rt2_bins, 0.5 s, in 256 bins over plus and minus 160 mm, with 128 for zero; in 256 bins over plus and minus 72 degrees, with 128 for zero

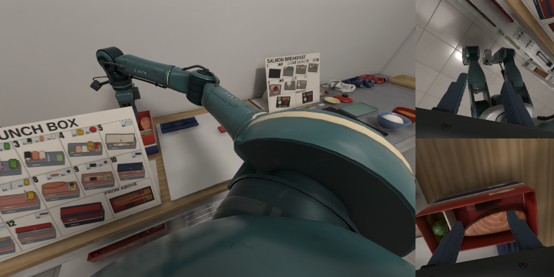R 608 -273 130, 1 1 -100, 85 -53 0, 63. L 282 235 221, -4 -27 -96, -12 -95 28, 50. Base. Head -53 42. Camera 80 -66 444, 45 -59 -67, -80 -60 0

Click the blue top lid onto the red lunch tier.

0 110 52 128 128 128 129 143 128 128 128 128 128 128 139 128 128 128 128 128
